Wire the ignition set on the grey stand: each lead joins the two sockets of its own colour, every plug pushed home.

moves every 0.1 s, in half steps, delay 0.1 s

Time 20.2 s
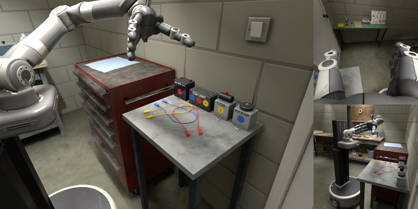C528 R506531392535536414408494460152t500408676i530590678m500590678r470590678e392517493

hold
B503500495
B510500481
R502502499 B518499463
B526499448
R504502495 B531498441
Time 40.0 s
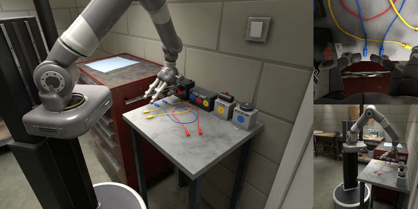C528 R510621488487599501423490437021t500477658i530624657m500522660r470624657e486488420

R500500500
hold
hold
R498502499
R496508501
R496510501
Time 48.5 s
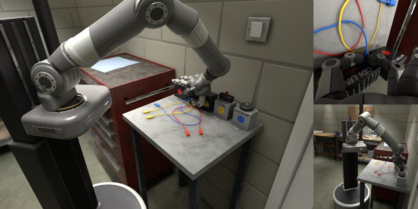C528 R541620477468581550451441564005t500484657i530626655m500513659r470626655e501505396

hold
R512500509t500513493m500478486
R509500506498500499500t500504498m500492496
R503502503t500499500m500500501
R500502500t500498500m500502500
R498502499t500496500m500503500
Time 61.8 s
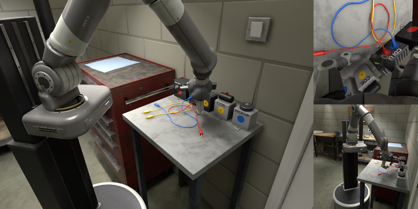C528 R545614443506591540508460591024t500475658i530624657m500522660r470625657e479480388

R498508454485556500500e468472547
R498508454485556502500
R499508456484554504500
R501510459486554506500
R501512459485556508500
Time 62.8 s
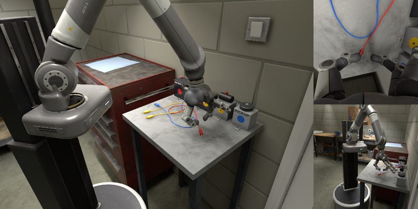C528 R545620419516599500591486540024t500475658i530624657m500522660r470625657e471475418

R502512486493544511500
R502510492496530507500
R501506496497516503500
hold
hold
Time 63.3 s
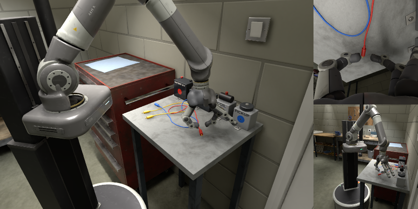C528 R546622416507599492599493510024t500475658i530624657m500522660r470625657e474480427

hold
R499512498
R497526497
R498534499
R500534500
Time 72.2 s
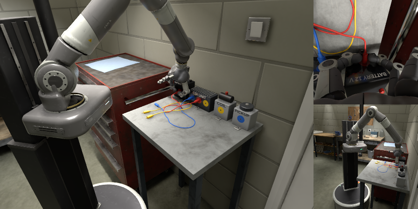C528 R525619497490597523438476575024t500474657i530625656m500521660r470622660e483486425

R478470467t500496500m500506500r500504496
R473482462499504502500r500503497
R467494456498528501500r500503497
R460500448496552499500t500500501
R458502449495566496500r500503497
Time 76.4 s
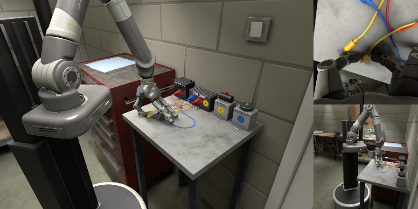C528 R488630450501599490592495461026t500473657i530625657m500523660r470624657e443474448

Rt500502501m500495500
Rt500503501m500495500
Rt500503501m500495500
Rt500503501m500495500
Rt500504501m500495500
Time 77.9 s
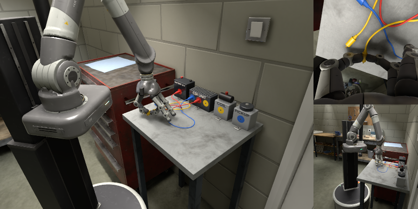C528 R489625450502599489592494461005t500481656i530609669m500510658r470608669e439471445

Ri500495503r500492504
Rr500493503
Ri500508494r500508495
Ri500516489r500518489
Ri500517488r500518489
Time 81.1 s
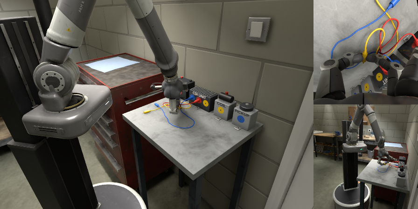C528 R524620453516596525519472594005t500481656i530626656m500510658r470625657e466471410

R569500506510428501500e575550440
R571500507510426503500e578560451
R570500509512426503500e578570463
R570502511511428505500
R559504510507446504500
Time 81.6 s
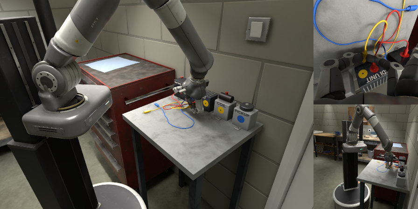C528 R542620455492592537457463583005t500481656i530626656m500510658r470625657e486485397

R542504512504474501500
R522500510502492499500
R507498504
R502500501
hold
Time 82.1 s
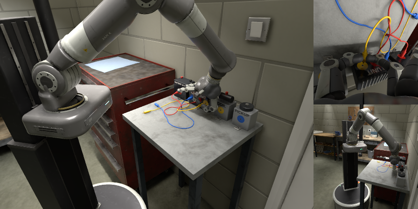C528 R551620457481591537438459567005t500481656i530626656m500510658r470625657e495496396

hold
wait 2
R504500501
R505500504
R507500504
R507500504
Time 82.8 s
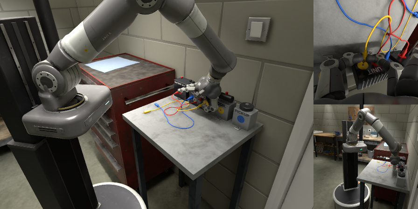C528 R552620458481591537438459567005t500481656i530626656m500510658r470625657e496497397

R509500506
R508500508
R510500509
R514498510
R515500512
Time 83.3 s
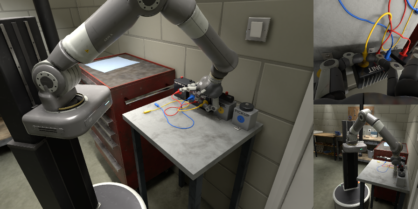C528 R554620459481591537439459568005t500482656i530626656m500510658r470625657e497499398

R517500513
R521500516
R524500519
hold
R517500513500496500500
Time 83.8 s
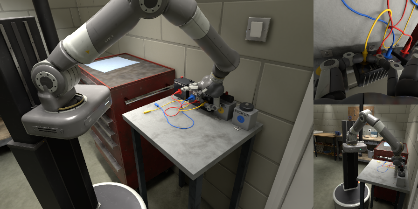C528 R556620460482591538440460569005t500482656i530626656m500510658r470625657e498500399

hold
hold
R512500509500498500500t500509496m500485492r500501499
R509500506498500499500t500501500m500499500r500501500
R503500503t500498500m500501500
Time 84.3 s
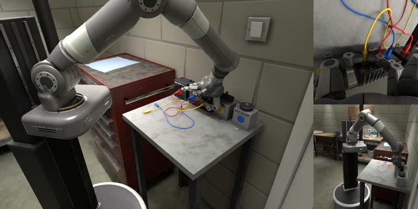C528 R556620460483591537441460570006t500481657i530626656m500511659r470625657e497499399

R498500501t500497500m500502500
R496500499t500496500m500503500
R497496495t500492501m500510501
R494482486t500491502i500499501m500511501
R488470476499498502500t500494501r500499500
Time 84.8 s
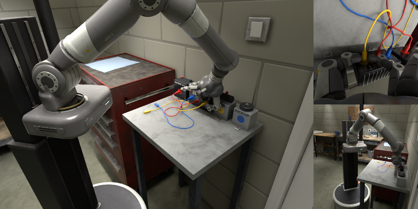C528 R555619459482591537440460569022t500474658i530626656m500519660r470625656e496497398

R481472478498490499500t500501500
R473484493497480497500
R458492509495464495500r500501500
R443496520493452494500
R431500525492448492500
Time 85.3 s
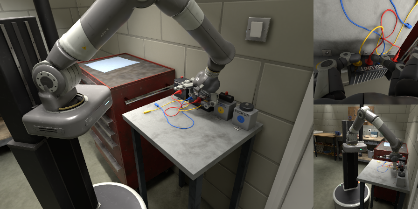C528 R547614457478593530426464556026t500474658i530625657m500523660r470626656e492493397

R428502530492446490500
R425504531494446490500e477476537
R425506533494448490500e475478537
R425508533494448490500e477480531
R425508533497448489500e478480529
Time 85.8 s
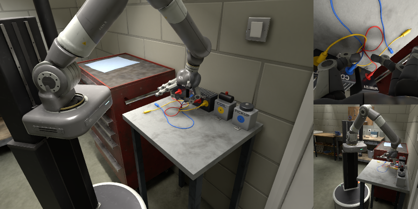C528 R527616465477596513404475514025t500474658i530625657m500523660r470624657e486486405

R426510534499448489500e478480527
R426512534501446490500e479484525
R431512531503446490500
R434512530503448488500
R441512527505448489500e494494509
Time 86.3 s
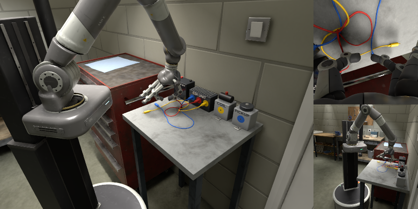C528 R507619474483599503408486464025t500474658i530625657m500523660r470624657e480481413

R448514523505450491500e508506494
R467514514504460493500e516512488
R483510508504472495500
R493504504502484499500
hold
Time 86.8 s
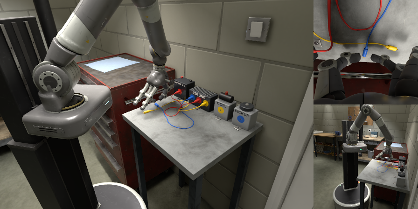C528 R497622478490600502427494432025t500474658i530625657m500523660r470624657e481482413

hold
R498512499
R496526501
R498534501
R499532502
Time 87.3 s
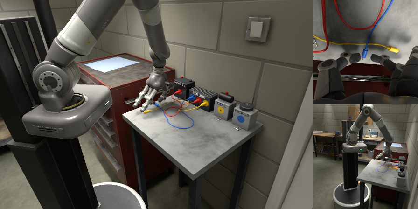C528 R497626479490599502428494431025t500474658i530625657m500523660r470624657e483484414

R500522500
R500512500
R498506499
hold
R499504498500500500500
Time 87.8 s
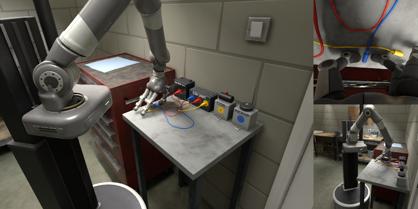C528 R497630479490599502427494431025t500475657i530625657m500523660r470624657e485486416

Rt500499501
hold
Rt500502501m500496500
Rt500504501m500495500
Rm500495500
Rt500503501m500495500
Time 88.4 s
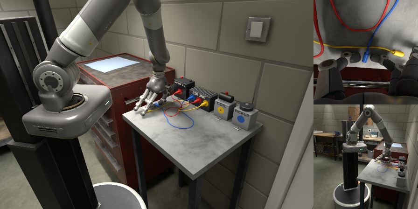C528 R497630479491600502428495431019t500477657i530625657m500520660r470624657e485486416

R498504499t500503501m500495500
Rm500495500
Rt500503501m500495500
Rt500503501m500498500
Rt500502499i500499501m500495497
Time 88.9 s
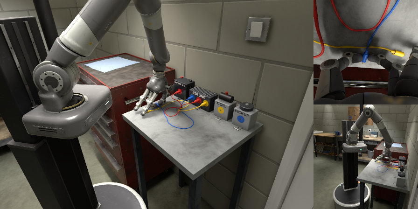C528 R497630479491600502427495431010t500480658i530625657m500514660r470624657e485486416

Rt500509494i500495504m500483489r500497503
R497502497t500515490i500493506m500474481r500493506
R499496498t500517490i500493506m500473481r500490508
R500488500t500518490i500492506m500473482
R500476500i500492506r500492506
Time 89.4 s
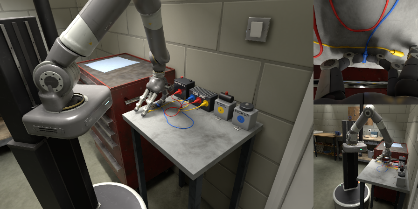C528 R497630479490600502428494431005t500482656i530618663m500511658r470616664e485486415

R500468500i500492506r500492505
R500478500i500492505r500492505
R501492498i500493504r500493504
Rr500492504
R500500500i500495503r500493504
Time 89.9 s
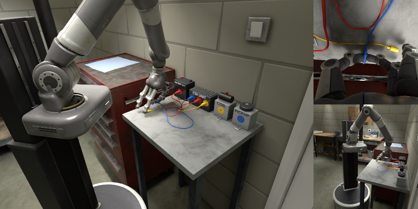C528 R497625479490600502427494431005t500483657i530606671m500511659r470606671e483483414

Ri500508494r500509494
Ri500517488r500517489
Ri500517488r500517488
Ri500514489r500515488
Ri500508493r500511491
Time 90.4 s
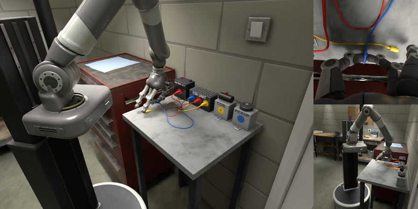C528 R497625479490599502427494431005t500483657i530620661m500511659r470618663e483484414

hold
hold
hold
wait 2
R505494495497510503500
R516490488496524505500
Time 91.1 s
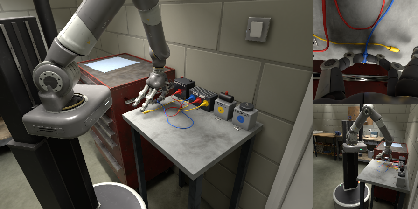C528 R497625479490599502427494431005t500483657i530626656m500511659r470627655e483484414

R537488471495538509500
R556488453492546512500
R572490441494548515500
R577492438494548513500
R579494437497546512500
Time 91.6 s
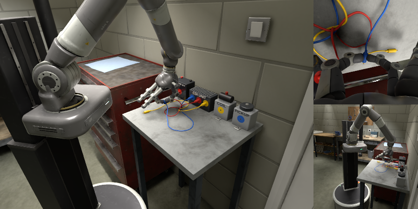C528 R510622468480598502408482466005t500483657i530626656m500511659r470627655e487486404

R579494437497542512500
R580496435499540512500
R579498437501540513500
R579498437501540511500
R579498437501540511500
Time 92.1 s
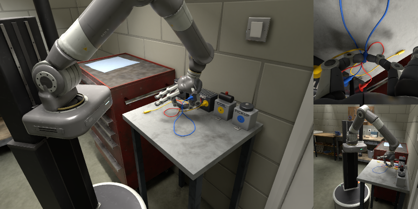C528 R532620451471595511405470505005t500483657i530626656m500511659r470627655e493494393

R579498437501540511500
R579500437503538511500e524538473
R579500439504538509500
R580500441504538507500
R581500439506538508500
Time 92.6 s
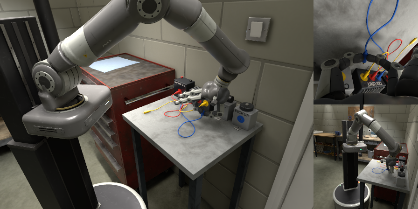C528 R552620436468592523415461535005t500483657i530626656m500511659r470627655e499502387

R581502439508540508500
R582502444508542508500
R579502447508540508500
R561502465505524504500
R539504486
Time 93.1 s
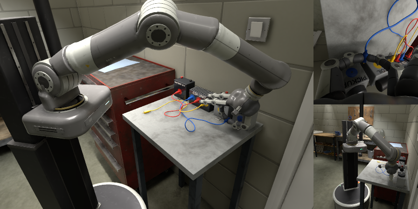C528 R575620420471587541438451561005t500483657i530626656m500511659r470627655e505519379

R519500499
R506500502
hold
hold
R503500503500502500500
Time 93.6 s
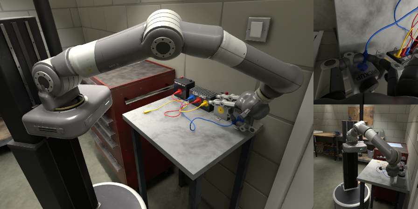C528 R580620418473586543439450562005t500483657i530626656m500511659r470627655e507524379

R508500502
R510500503500500500500
R509498505
R507500506
R509500506
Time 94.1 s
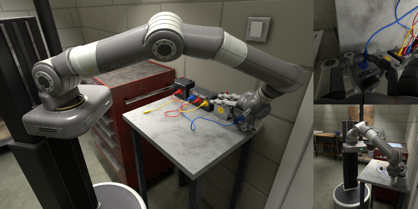C528 R582620419473586543440450563005t500483657i530626656m500511659r470627655e508526381

R510500509
R512500509
R513500512
R515500514
R519500515
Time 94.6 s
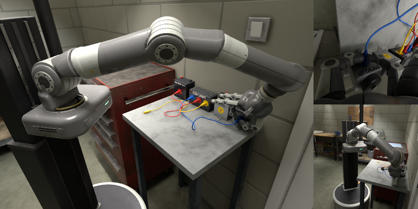C528 R584620421473586543440450563005t500483657i530626656m500511659r470627655e510529383

R519500515
R515498514
R514498516
hold
hold
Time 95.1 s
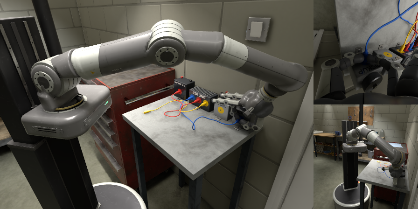C528 R585620421474586543441450563005t500484657i530626656m500512659r470627655e510531384

R509498511500498500500t500509495m500485492
R506498508500500500500t500501500m500499500
R503500505t500499500m500501500
R498500499t500497500m500501500
R496500499t500496499m500502499
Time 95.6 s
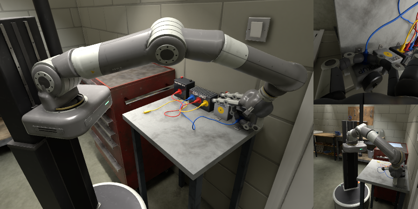C528 R585620421474586543441451564008t500482657i530626656m500514660r470627655e510529383

R497496497t500492501m500508500
R496484484t500491501i500499501m500509500r500499501
R491472471500502500500r500498501
R481474478498512499500t500499500r500498501
R472484495496524499500
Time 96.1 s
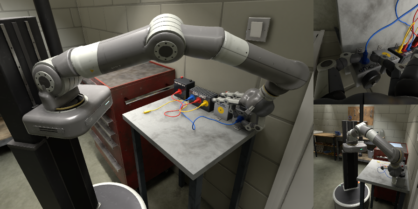C528 R584617418474587543441451564025t500474658i530625656m500522659r470625656e508526381

R462492508496536499500t500502500
R456494515495544496500m500500501
R452494516495546496500r500500501
R444496522494550498500
R437500526492554498500
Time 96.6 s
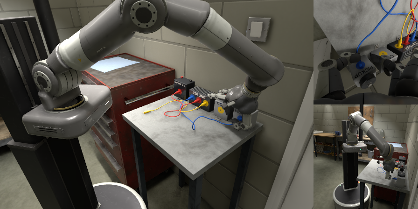C528 R573615420494589545470455584025t500475657i530625656m500523660r470626656e493498375

R428500530492558498500r500499501
R418500534492566500500
R415502537489568501500
R419502538491562504500
R426504536493556504500
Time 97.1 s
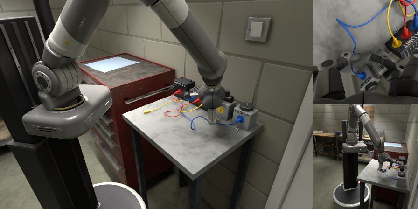C528 R555615428517592535518462591024t500475657i530625656m500523660r470625657e478480385

R438504529493548502500
R449502526493540502500
R456502523495536505500
R456502523495536505500e467486559
R459504522495532503500e469488554
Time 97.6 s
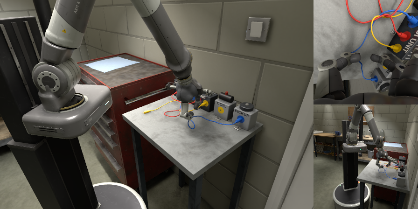C528 R539616435526594520558468575024t500475657i530625656m500523660r470625657e465470405

R459502520497530503500e470490556
R461502521497530503500e470492558
R464502519497532503500e468496558
R462504519496532505500e466498555
R461504521496532505500e467500553
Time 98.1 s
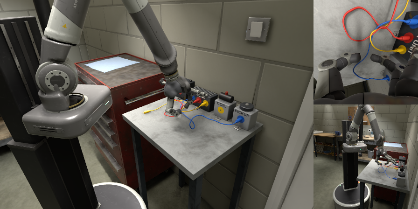C528 R528616441528596509579472555024t500475657i530625656m500523660r470625657e457467419

R461504522496534505500e467500551
R458502524497536503500e466502547
R456504523496538505500e468502543
R446504529498546506500e468504543
R439506533500556508500
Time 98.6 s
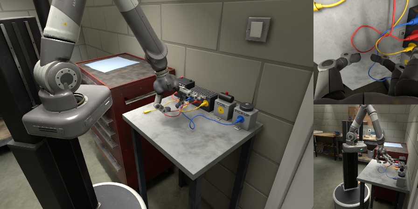C528 R515617447524597497595477522024t500475657i530625656m500523660r470625657e446468434

R432508537499564510500
R429508541499568510500
R429508539502570509500
R433510533504572509500
R442510530506572510500
